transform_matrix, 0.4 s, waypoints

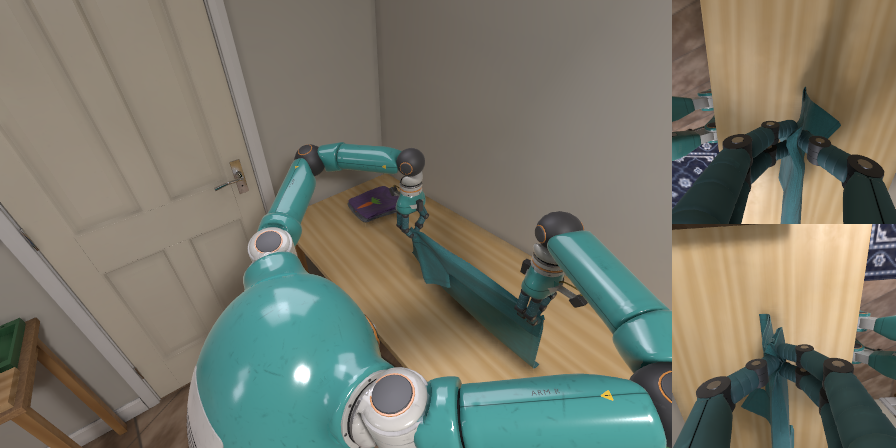R 481 -195 992, 1 0 -100, -100 2 -1, 0, tips 0 -13 144, 12 1 145, -12 1 146. L 482 190 991, 2 1 -100, 100 -2 2, 0, tips 0 20 143, 12 5 144, -12 4 143. Base. Camera -81 -427 1654, 37 72 -59, 84 -53 -12
right matrix: -0.019 -1.000 0.013 0.481 -1.000 0.019 0.003 -0.195 -0.003 -0.013 -1.000 0.992; gripper: 0.000; thumb: 0.000 -0.013 0.144; index: 0.012 0.001 0.145; middle: -0.012 0.001 0.146
left matrix: 0.021 1.000 0.019 0.482 1.000 -0.021 0.006 0.190 0.007 0.018 -1.000 0.991; gripper: 0.000; thumb: 0.000 0.020 0.143; index: 0.012 0.005 0.144; middle: -0.012 0.004 0.143
base: 0.000 0.000 0.000

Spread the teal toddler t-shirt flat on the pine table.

right matrix: -0.020 -1.000 0.000 0.477 -1.000 0.020 0.002 -0.195 -0.002 0.000 -1.000 1.030; gripper: 0.001; thumb: 0.000 0.015 0.128; index: 0.012 -0.018 0.134; middle: -0.012 -0.022 0.133
left matrix: 0.028 1.000 -0.013 0.478 1.000 -0.028 0.004 0.190 0.004 -0.013 -1.000 1.030; thumb: 0.000 -0.004 0.133; index: 0.012 0.022 0.133; middle: -0.012 0.019 0.134
